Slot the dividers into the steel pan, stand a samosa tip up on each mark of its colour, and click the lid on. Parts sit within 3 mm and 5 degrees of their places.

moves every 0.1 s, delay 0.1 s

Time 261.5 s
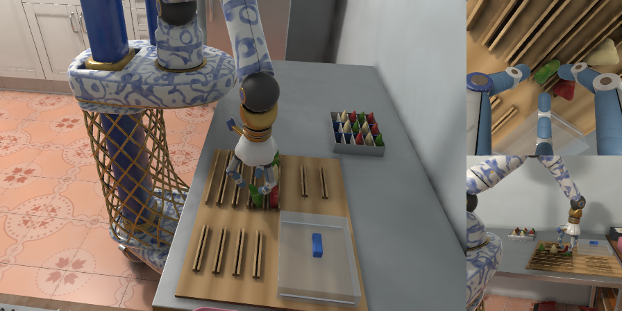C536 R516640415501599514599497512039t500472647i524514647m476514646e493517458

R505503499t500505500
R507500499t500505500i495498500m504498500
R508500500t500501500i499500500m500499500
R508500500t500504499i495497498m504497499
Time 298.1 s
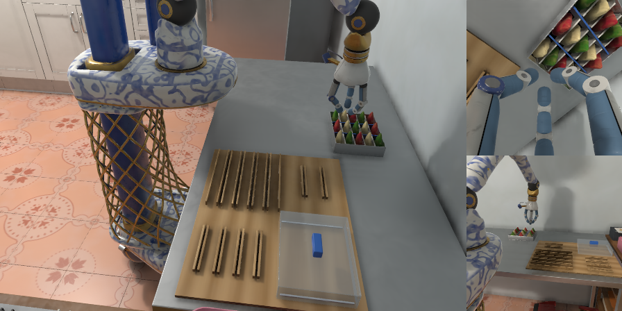C536 R581620470508599511599491509018t500483647i515509647m485509647e517508490

R483500448498505502500
R482500449498505502500
R482500448498505502500
R483500448497505502500
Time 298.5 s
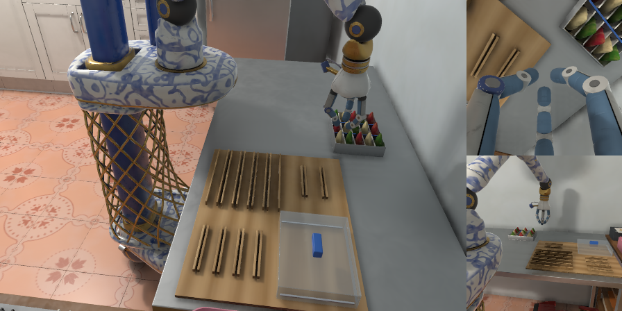C536 R574619449505599508600494503018t500483647i515509647m485509647e515511482

R483500449497504501500
R483500449497504501500
R483500449498505502500
R483500449498505502500
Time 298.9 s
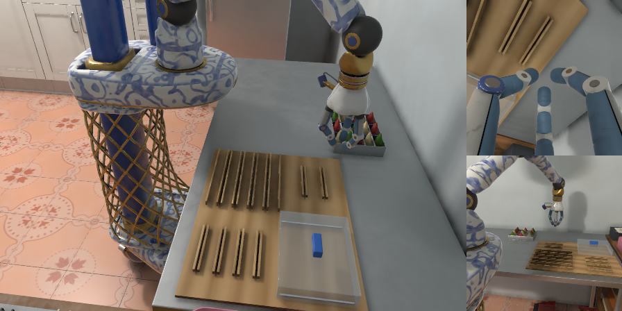C536 R566619427504600505600497496018t500483647i515509647m485509647e513516473

R483500449497505501500
R483499450497505501500
R485499454497504501500
R489500465498503501500
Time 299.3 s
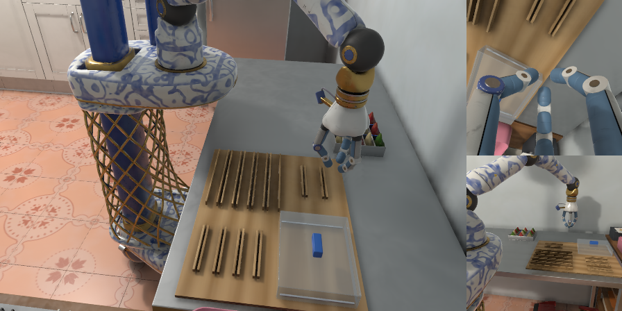C536 R559619406501600502599499489018t500483647i515509647m485509647e511525463

R492500478498502501500
R496500490
R499500497
hold
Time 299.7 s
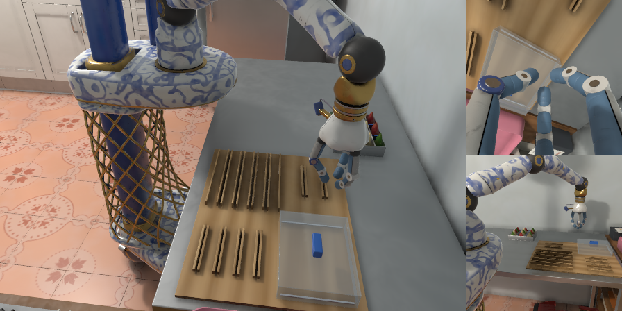C536 R555619395500600500599500486018t500483647i515509647m485509647e510532459

hold
hold
B498495501
B495486501
B492476502
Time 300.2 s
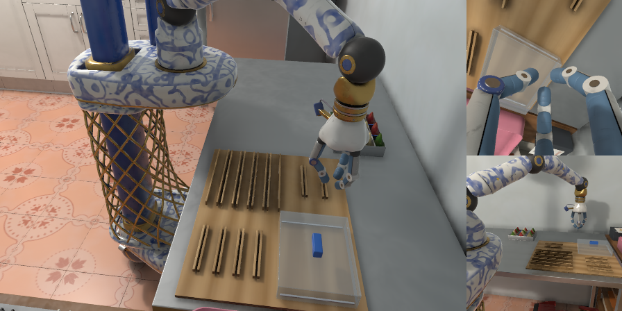C536 R555619395500600500599500486018t500483647i515509647m485509647e510532458

B490469503
B488464505
B487462505
B488464504
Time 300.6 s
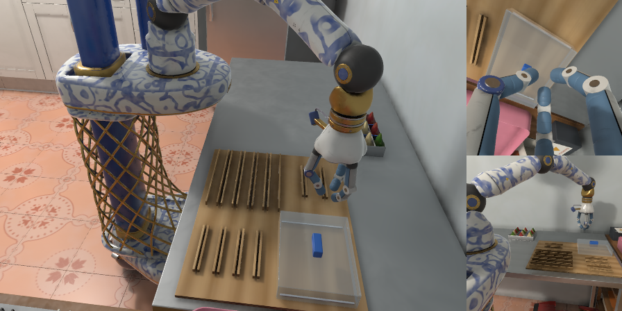C536 R551619384500600500599500487018t500483647i515509647m485509647e505532447

B489469503
B492476502
B495484502
hold
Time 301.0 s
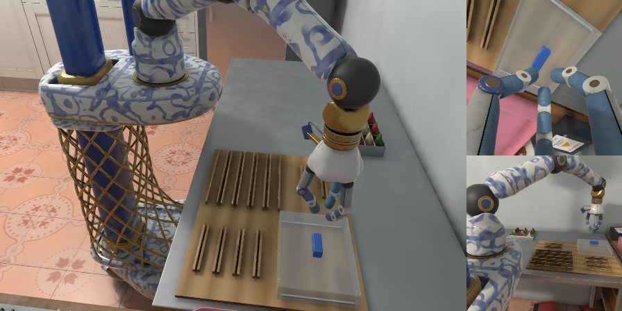C536 R545619372500600500599500488018t500483647i515509647m485509647e499532435

hold
hold
hold
hold
